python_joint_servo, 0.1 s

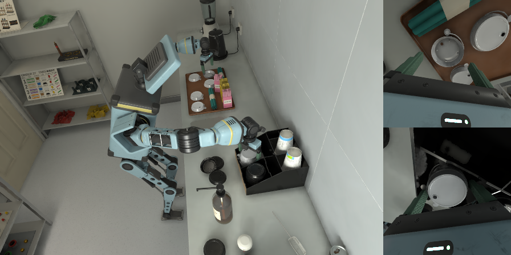R joints 131 31 -123 65 -66 77 -17, 623 -293 76, -1 0 -100, 70 -72 0, 102. L joints 120 81 -96 81 91 -91 -36, 443 608 77, 1 0 -100, -58 -81 -1, 110. Torso joints 436. Base. Camera 479 -1173 1165, -10 72 -69, 99 0 -15
right.servo_j([2.285, 0.549, -2.140, 1.142, -1.152, 1.335, -0.305])
right.gripper.move(0.102)
left.servo_j([2.097, 1.418, -1.669, 1.416, 1.581, -1.588, -0.623])
left.gripper.move(0.110)
torso.move(0.436)
base.move(0.000, 0.000, 0.000)

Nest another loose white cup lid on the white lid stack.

right.servo_j([2.296, 0.550, -2.137, 1.144, -1.149, 1.346, -0.304])
left.servo_j([2.085, 1.418, -1.673, 1.416, 1.582, -1.572, -0.623])
left.gripper.move(0.107)
